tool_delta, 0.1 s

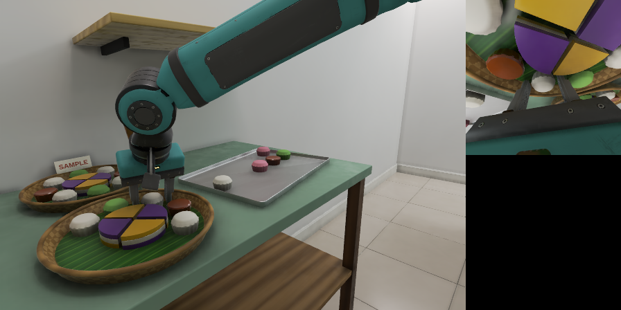R -175 216 494, -21 89 39, -88 0 -48, 53. Camera 241, -1 25 97, 100 4 0

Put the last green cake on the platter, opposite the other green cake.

R500500497500500500500
